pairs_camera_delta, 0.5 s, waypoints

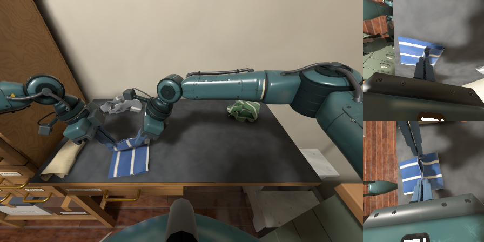R -136 60 471, -54 67 51, -14 -66 73, 3. L -223 67 461, 36 66 66, -13 -66 74, 3. Base. Head 0 42. Camera 1290, 0 -74 -67

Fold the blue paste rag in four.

R: position x=+5 y=+31 z=-6 rotation rx=-0.2 ry=-0.6 rz=-0.5 grip=+2 | L: position x=+5 y=+33 z=-9 rotation rx=+0.0 ry=-0.7 rz=-0.6 grip=+1
